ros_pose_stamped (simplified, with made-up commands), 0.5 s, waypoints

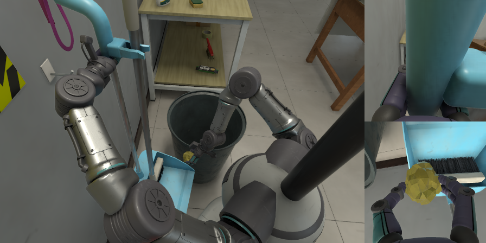R 308 -49 576, 37 25 -89, -54 84 1, 39, tips 0 -29 96, 8 19 97, -8 23 96. L 441 94 1074, 49 -87 0, -87 -49 4, 0, tips 0 -8 89, 8 9 91, -8 8 91. Camera 47 323 1333, 42 -50 -76, -74 -67 3
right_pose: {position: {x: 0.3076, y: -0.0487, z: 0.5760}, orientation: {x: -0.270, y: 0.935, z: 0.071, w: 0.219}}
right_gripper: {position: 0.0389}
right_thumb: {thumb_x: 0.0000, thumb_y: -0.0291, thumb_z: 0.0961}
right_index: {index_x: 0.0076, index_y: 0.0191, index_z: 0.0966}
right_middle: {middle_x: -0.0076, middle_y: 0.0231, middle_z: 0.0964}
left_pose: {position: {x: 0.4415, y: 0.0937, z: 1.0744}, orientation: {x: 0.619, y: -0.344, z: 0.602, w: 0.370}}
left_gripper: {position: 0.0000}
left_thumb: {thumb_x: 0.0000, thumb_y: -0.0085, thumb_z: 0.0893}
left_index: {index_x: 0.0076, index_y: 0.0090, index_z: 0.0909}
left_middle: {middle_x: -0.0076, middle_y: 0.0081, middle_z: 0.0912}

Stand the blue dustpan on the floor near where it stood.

right_pose: {position: {x: 0.3433, y: -0.1675, z: 0.5766}, orientation: {x: -0.218, y: 0.951, z: 0.054, w: 0.210}}
right_gripper: {position: 0.0243}
right_thumb: {thumb_x: 0.0000, thumb_y: -0.0192, thumb_z: 0.0951}
right_index: {index_x: 0.0076, index_y: 0.0114, index_z: 0.0947}
right_middle: {middle_x: -0.0076, middle_y: 0.0174, middle_z: 0.0956}
left_pose: {position: {x: 0.4409, y: 0.0937, z: 1.0752}, orientation: {x: 0.622, y: -0.342, z: 0.599, w: 0.371}}
left_gripper: {position: 0.0003}
left_thumb: {thumb_x: 0.0000, thumb_y: -0.0237, thumb_z: 0.0778}
left_index: {index_x: 0.0076, index_y: 0.0220, index_z: 0.0819}
left_middle: {middle_x: -0.0076, middle_y: 0.0234, middle_z: 0.0798}
